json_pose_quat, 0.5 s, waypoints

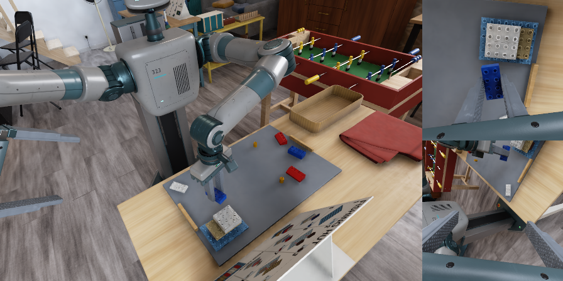R 510 -444 386, -33 66 -67, 23 -63 -74, 128. L 575 -121 99, -2 0 -100, 24 -97 -1, 30. Camera 989 -353 732, -66 38 -65, 57 82 -10
{"right": {"position": [0.510, -0.444, 0.386], "rotation": [0.389, -0.898, -0.176, 0.107], "gripper": 0.128}, "left": {"position": [0.575, -0.121, 0.099], "rotation": [0.003, -0.993, -0.119, 0.007], "gripper": 0.030}}

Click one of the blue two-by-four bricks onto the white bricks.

{"left": {"position": [0.646, -0.149, 0.090], "rotation": [-0.001, -1.000, -0.002, 0.000], "gripper": 0.018}}
